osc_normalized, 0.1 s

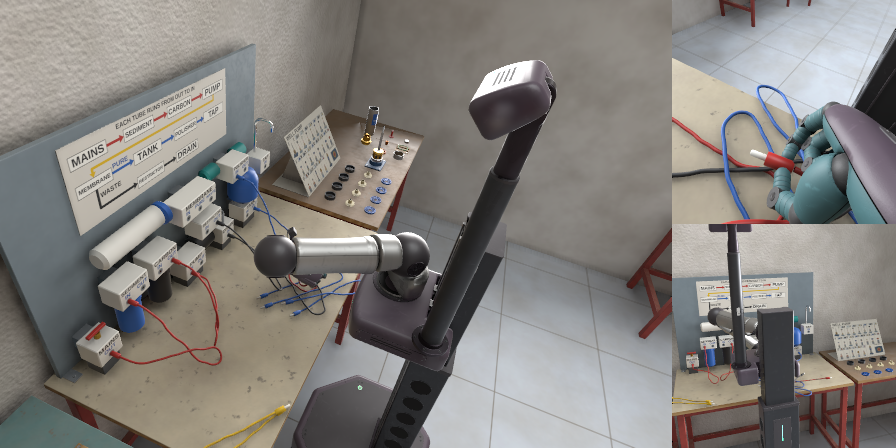R 354 -154 68, 10 -49 -87, -98 -19 0, 1, tips 18 35 105, 18 57 107, 6 45 63, -10 43 55, -22 42 50. Base. Camera 40 881 1161, 20 -76 -62, -93 -35 14

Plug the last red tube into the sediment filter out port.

[-0.001, 0.086, 0.000, -0.004, -0.001, 0.024, 1.00, 0.001, 0.015, -0.013, 0.002, -0.012, -0.012, 0.000, 0.000, 0.000, 0.000, 0.000, 0.000, 0.000, 0.000, 0.000, 0.000, 0.000, 0.000]
